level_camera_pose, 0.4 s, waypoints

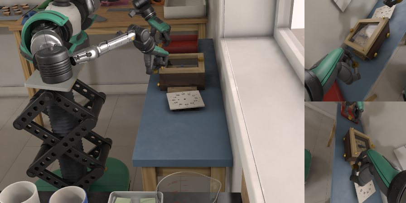R -29 593 1359, 0 100 1, 56 -1 83, 10, tips 18 30 107, 18 63 108, 6 45 63, -10 43 56, -22 42 51. L 2 593 1651, 0 100 1, -84 0 54, 10, tips 18 -30 107, 18 -63 108, 6 -45 63, -10 -43 56, -22 -41 51. Base. Camera 1552, -3 47 88, 100 7 0
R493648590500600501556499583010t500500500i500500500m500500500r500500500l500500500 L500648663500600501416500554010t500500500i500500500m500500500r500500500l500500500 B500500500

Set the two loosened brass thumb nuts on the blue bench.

R491667585500600500575500566000t500507497i502490495r500499500l501500500 L500667668500600501434499575000t501493496i501508496m500501500
